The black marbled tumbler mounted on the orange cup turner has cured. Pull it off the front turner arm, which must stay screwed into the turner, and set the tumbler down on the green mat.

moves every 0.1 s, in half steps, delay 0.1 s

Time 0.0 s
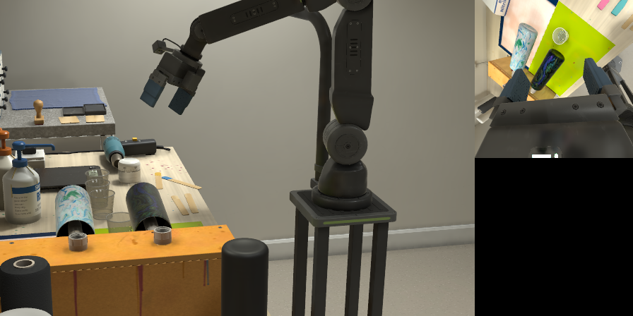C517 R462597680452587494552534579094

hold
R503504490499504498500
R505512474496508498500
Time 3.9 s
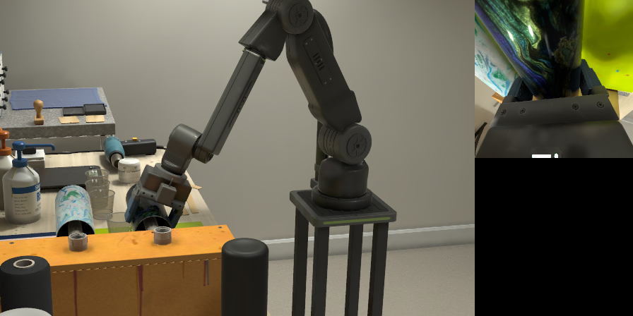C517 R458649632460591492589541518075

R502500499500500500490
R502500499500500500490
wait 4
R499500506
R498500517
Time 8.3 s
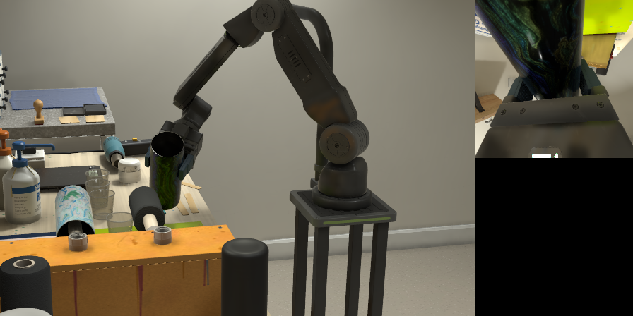C517 R463634685463550421593527473075

R514494495464504495500
R512496493465504496500
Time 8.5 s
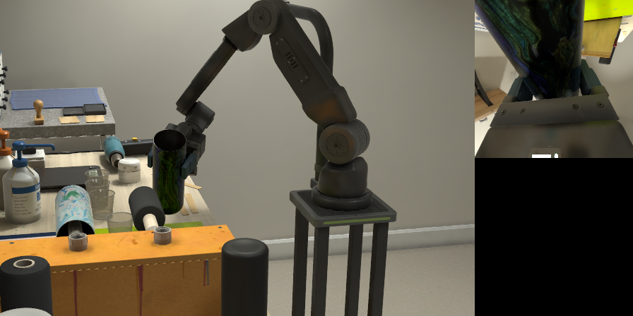C517 R465634684463539416593521469075

R511498494463502497500
R509502496463502497500
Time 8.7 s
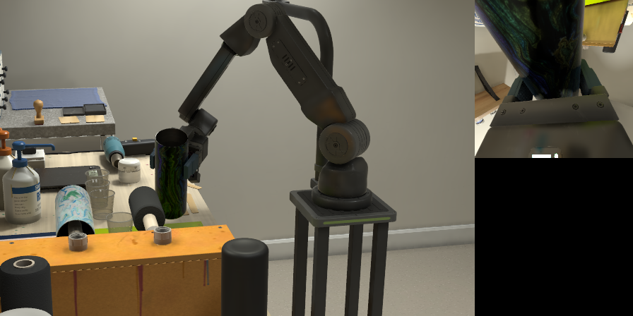C517 R466633684462528412592516465075

R508504497465504496500
R505506496466504495500
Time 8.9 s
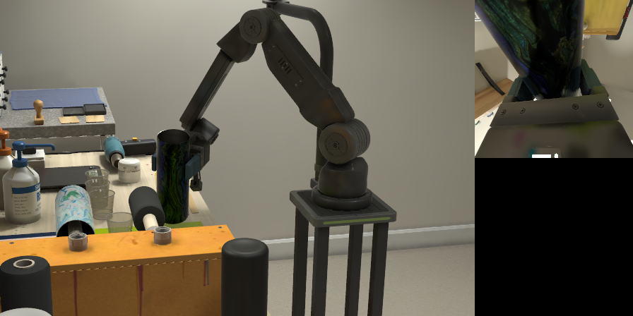C517 R467634683461516409592509463075

R503512498470502497500
R503520498482502499500
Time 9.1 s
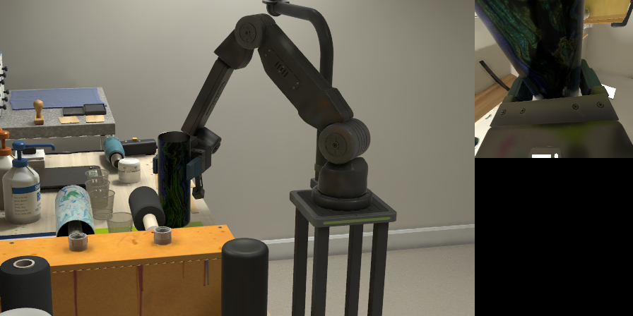C517 R467634683460506408592503460075

R502522499
R502516499499500498500
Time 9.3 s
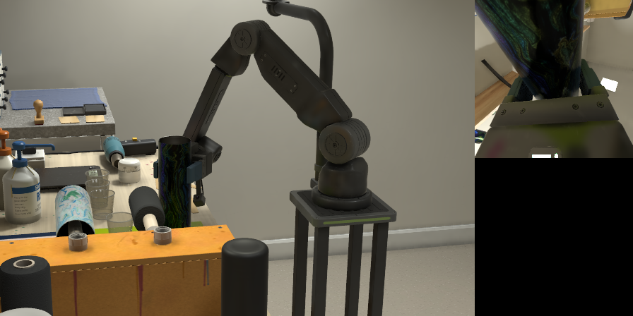C517 R468637683460501408592501460075

R500506500
hold
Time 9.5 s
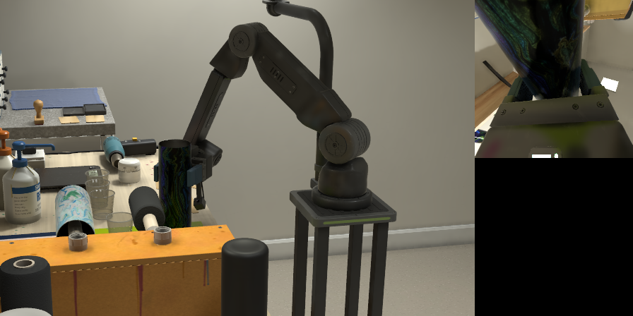C517 R468638683460501408592500460075

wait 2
R500504500
R500508500
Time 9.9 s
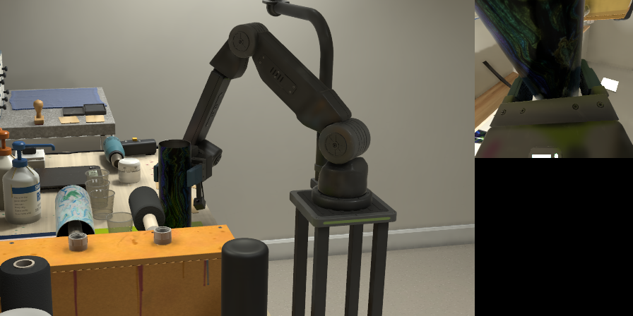C517 R468638683460501408592500460075

R500512500
R500512500
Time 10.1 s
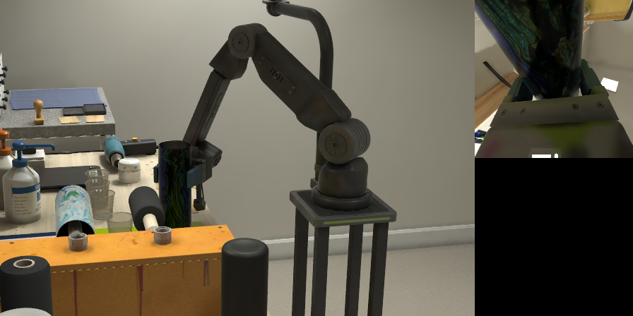C517 R468639683460501408592500460075

R500512500
R500500500
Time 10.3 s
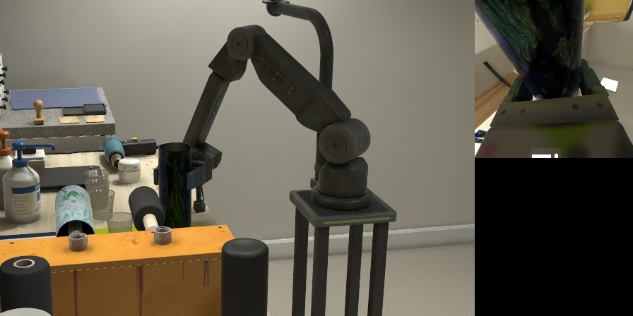C517 R468640683460500408592500460075

hold
R502502499
